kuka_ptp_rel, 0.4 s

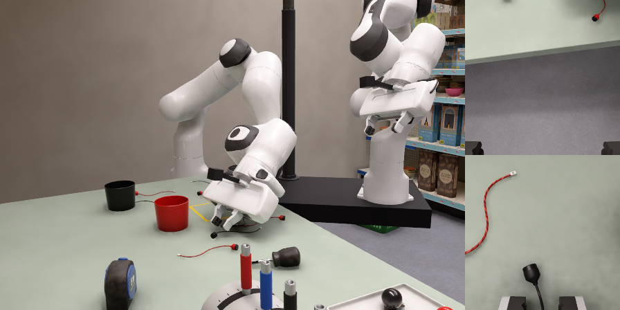R joints -103 -57 126 101 -9 27 -91, 710 -59 876, 60 -45 -67, -60 -80 0, 22. L joints 11 -19 -4 149 51 25 85, 546 292 1064, 47 -41 -78, -81 -56 -19, 80. Camera 1581 180 1223, -95 -23 -21, -23 97 -3

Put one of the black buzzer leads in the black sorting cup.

R: PTP_REL {A1 -0.32, A2 -0.77, A3 0.36, A4 -0.28, A5 0.18, A6 -0.37, A7 0.35}
